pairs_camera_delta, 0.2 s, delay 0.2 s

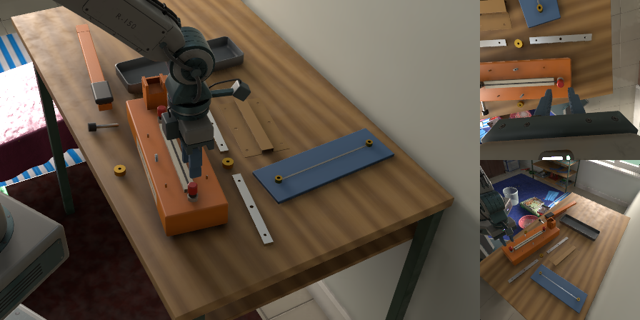R -85 6 1116, -3 73 68, 35 64 -68, 31. Base. Camera 909, 4 -74 -68

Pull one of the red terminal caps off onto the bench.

position x=+0 y=+14 z=+13 rotation rx=-0.3 ry=+1.2 rz=+1.4 | base forward=+0 left=+0 turn_left=+0.0
